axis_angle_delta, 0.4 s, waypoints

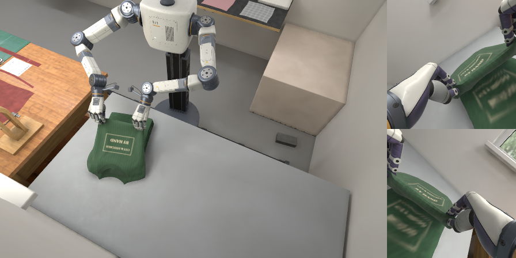R 643 -193 180, 26 11 -96, 94 22 28, 3, tips 11 33 124, 22 49 125, 3 53 128, -13 49 122, -28 49 109. L 624 4 180, 28 -6 -96, -96 3 -28, 0, tips 20 -34 124, 21 -50 126, 3 -46 125, -12 -47 121, -28 -49 109. Base. Camera 1251 461 1299, -53 -12 -84, -27 96 4

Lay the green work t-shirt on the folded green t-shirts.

right position: -8.5 -0.8 -6.8; rotation: 0.02 -1.00 0.06 2.6; gripper: 0.0; thumb: 1.0 4.3 -2.3; index: -0.5 -2.5 -1.3; middle: 0.2 -1.7 -1.0; ring: 0.1 -0.2 -0.1
left position: -8.5 -0.8 -6.8; rotation: 0.20 -0.98 0.01 2.8; thumb: 0.1 -3.8 -2.0; index: -0.3 2.5 -1.3; middle: 0.2 1.1 -0.7; ring: 0.0 0.0 0.0; little: 0.0 -0.1 0.0
base: 0.0 0.0 0.0
